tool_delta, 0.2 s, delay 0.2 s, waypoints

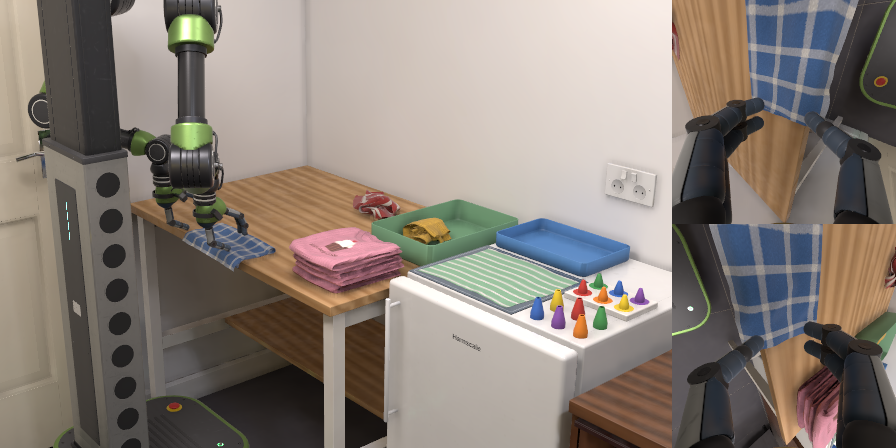R -283 896 2457, 48 79 37, 62 -61 49, 44, tips 0 -31 145, 12 30 147, -12 30 146. L -422 896 2633, 49 79 38, -62 62 -48, 44, tips 0 32 145, 12 -30 147, -12 -30 146. Base. Camera 956, 0 33 94, 100 0 0

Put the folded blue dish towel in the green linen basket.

R502468512490501500518t500491500i500509500m500509500 L501533510500500500517t500508500i500491500m500491500 B501500500
